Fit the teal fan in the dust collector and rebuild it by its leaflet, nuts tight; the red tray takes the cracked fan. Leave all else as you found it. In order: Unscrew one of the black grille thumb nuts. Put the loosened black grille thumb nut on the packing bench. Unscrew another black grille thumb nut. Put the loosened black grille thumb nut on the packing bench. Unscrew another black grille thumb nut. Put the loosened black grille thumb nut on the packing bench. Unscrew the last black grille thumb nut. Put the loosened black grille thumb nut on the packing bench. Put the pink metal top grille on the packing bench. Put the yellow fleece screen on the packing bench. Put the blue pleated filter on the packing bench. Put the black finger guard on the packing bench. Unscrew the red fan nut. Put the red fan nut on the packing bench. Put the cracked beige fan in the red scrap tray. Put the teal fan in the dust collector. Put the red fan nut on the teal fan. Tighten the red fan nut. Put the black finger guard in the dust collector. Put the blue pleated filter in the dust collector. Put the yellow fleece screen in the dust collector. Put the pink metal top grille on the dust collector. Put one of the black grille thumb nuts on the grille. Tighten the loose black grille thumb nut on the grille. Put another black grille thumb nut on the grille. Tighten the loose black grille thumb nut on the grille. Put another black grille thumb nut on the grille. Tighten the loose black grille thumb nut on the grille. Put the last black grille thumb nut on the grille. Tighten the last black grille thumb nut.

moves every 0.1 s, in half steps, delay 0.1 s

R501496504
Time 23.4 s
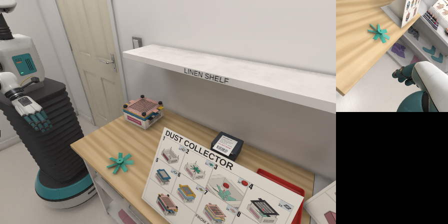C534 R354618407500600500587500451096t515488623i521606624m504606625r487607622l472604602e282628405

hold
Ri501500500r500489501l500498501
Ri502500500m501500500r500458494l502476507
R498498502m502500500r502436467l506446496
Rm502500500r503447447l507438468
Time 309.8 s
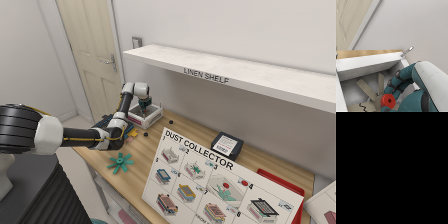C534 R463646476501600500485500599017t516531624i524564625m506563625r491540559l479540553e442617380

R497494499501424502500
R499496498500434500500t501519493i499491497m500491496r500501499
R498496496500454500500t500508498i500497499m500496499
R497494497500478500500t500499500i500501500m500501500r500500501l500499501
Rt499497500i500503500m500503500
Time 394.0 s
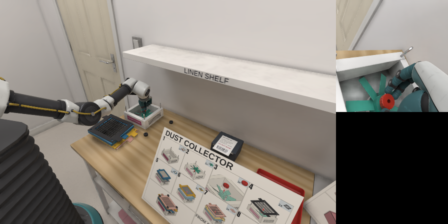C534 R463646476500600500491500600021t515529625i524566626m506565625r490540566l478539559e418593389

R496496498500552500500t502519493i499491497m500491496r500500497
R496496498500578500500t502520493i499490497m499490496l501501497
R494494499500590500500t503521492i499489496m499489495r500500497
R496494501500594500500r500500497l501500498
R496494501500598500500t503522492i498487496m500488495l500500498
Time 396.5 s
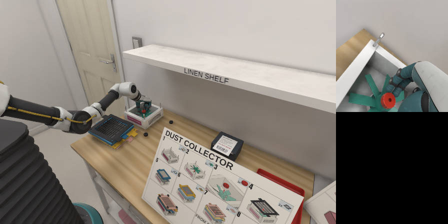C534 R462646476500600499552500585031t515524624i523570625m506570625r490540566l478539560e407602387

R500494500501410502500
R501494497501418502500i500497500m500496500
R499494498501444502500t500503500i500497500m500501500
R496494498501478502500i500501500m500501500
R496496498501524502500t500503500
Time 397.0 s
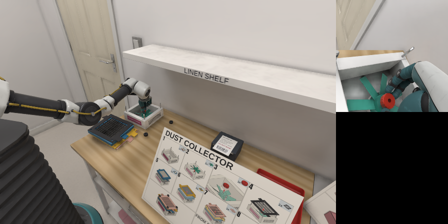C534 R463646476500600500490500599023t515529624i523567625m506567625r490540566l478539560e418593389

R495496496500562500500t500501500i500499500m500499500
R493496497500582500500t501510497i499494499m500494498r500500498l500500498
R496496501500590500500t502518494i499489498m500490497r500500497l501500497
R497496499500594500500t502522492i499488496m499488495
R497496499499598498500t502520493r500500497l501501497
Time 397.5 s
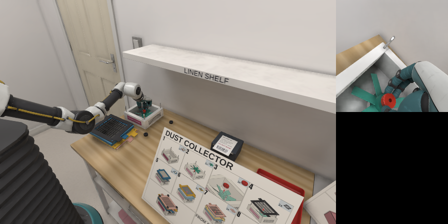C534 R462646476499600500547500588018t516532623i524565625m506566625r490540564l479539558e411601386

R497496499499600498500t502521493i498488497m499488496r500500497
R497494499499598498500t502517494i498490498m500490497l500500498
R497494499499592498500t501515495i498492498m500492498r500500497l500500498
R499496498499586498500t501511497i499494498m500494498
R499496498499556498500t500504499i500497499m500498499r500501500l500501500
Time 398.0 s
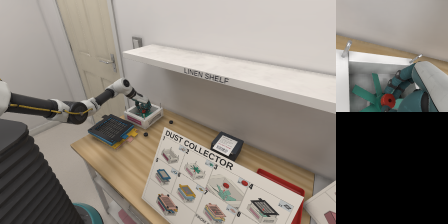C534 R462646476499600500597501524018t516533623i524565625m506565625r490540560l479540554e400597397

Rt500499500i500501500m500501500r500500502l500500501
R498496497500478500500t500498500i500503500m500503500
R499496496500444500500t500497500i500505500m500504500
R498496494502424499500
R498494497502412499500i500502500m500501500
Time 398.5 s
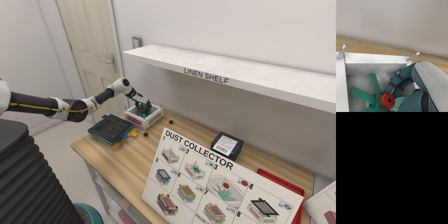C534 R462646476500600499595501531025t516529624i524569625m506569625r490540561l479540555e400595399

R497496499501404502500t500498500r500500501l501500501
R500494500501402502500t500497500r500500502l500500502
R500494500503402501500t500496500m500501500r500500503l500500503
R499494498503404501500t500503500i500496500m501496500r500500504l500499504
R499494498503408501500t500503500
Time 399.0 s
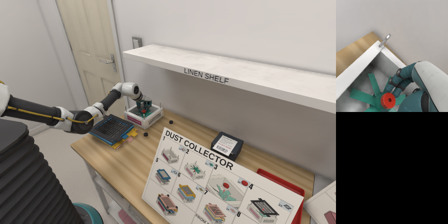C534 R462646476500600499548501587029t515526624i524570625m506569625r490540563l479540557e409601387

R500492500501412502500i500496500
R497494499501436502500t500503500i500501500m500501500
hold
R495496496501516502500
R496494498500554500500t500504499i499496499m500495499l500500499
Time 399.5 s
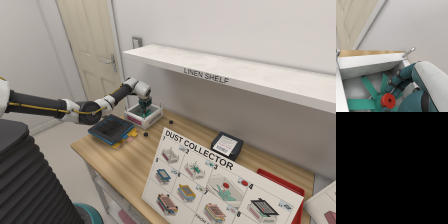C534 R463646476500600500491500600023t516530624i524568625m507568625r491540566l479539560e418592389

R494496499500578500500t501514496i499490498m499490497r500500497l500500498
R496494501502588499500t502522492i498486497m499486495l501500497
R497496499502594499500
R497496499499598498500t503522492i498488497m500487495r500500497l501501497
R497494499499600498500
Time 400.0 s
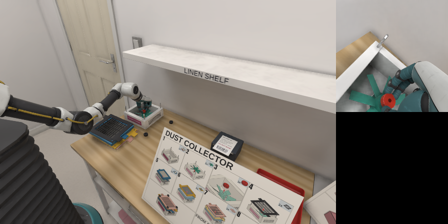C534 R462646476499600501559500581017t515532623i524565625m506565625r491540563l479539557e409602386

R496494501499598498500i498488496r499500497l500500498
R496496501499594498500r499500497l500500498
R497494499499588498500t502520493i498489497m499490496
R497494499499562498500t501509497i499496499m500495498r501500500
R497494499499530498500t500499500i500501500m500501500r501500502l500500501
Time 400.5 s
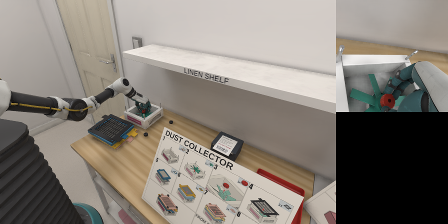C534 R462646476500600501599500513017t516532624i524565625m506564625r490540559l479540553e399594400

R499494498500486500500t500498500i500503500m500503500
R498494497500450500500t500496500i500505500m500505500
R499496496500428500500
R499496496500414500500i500502500
R499496498500404500500t500497500r499500502l500500502
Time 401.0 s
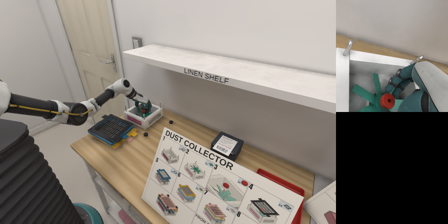C534 R462646476500600500591500542027t515527624i524570625m506569625r491540561l479540555e400597396

R499496498500402500500r499500503
R499496498501402502500t500497501r499501503
R501496497501404502500t500503501i500495500m500495500r500500504l500499504
R501494497503408501500
R499494498503412501500t500505500i500495500m500495500r500500502
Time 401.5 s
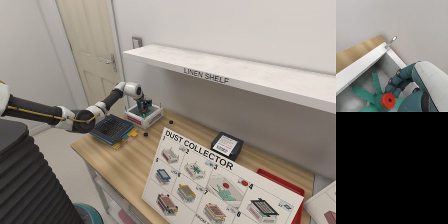C534 R463646476500600499528501596027t515526625i524568625m507568625r490540565l478539558e411600386

R497494499501432502500t500502500i500499500m500499500
R496494498501462502500t500507498i499496499m500497499r500500499l501501499
R495496496501504502500t501515495i499493497m500494497r500500497l501500497
R497496495500548500500t502521493i498490497m499491496
R496496498500576500500i499489497m499490496r500500497l501500497
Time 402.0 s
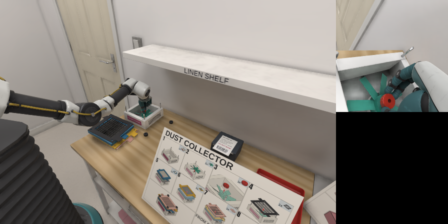C534 R463646476500600500497500600019t515531624i524566625m507565625r490540565l479539558e418593388

R494494499500588500500t502520493i498488497m499489496r500500497l501501497
R496494501500592500500t502520492r500500497
R496496501500596500500i498488496m500489495r500500497l500500498
R497494499499600498500r500500497l500500498
R497494499499600498500
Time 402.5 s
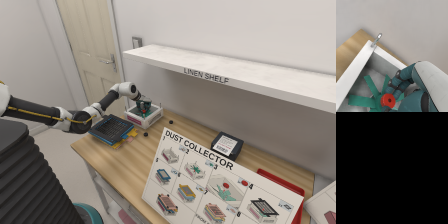C534 R462646476499600501569500572017t515532623i524565625m506564625r490540560l479539554e406602387

R498494501499596498500m500490496r500501497l500501498
R498494501499590498500
R497492499499568498500t501511497i499494498m500495498r500500499
R497492499499536498500t500501500i500501500m499500500r500499501l500499501
R497494499500512500500t500498500i500503500m500502500
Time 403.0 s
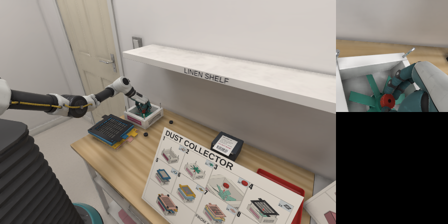C534 R462646476500600500600500507018t515531624i524565625m506564624r490540558l479540552e399592402

Rt500497500i500505500m500504500r500500501
hold
Ri500501500
Rt501498500r500500502l500500501
R498496497499494498500t500497500i500500501m500501500r500500503l500500503
R498496497499470498500m500501501r500500504
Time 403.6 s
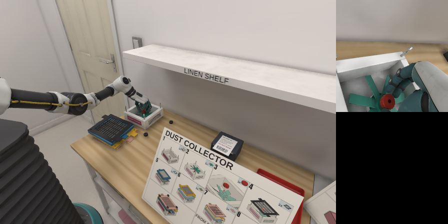C534 R462646476499600500600501505026t515528624i524569625m506568625r491540559l478539553e399589404

R497498495500442500500t500497501r500500504l501499503
R497498495500426500500r499501503l501499502
R498496494500414500500r500500502l500500502
R499496496500406500500m500501500r500500502l500500502
R501496497500402500500
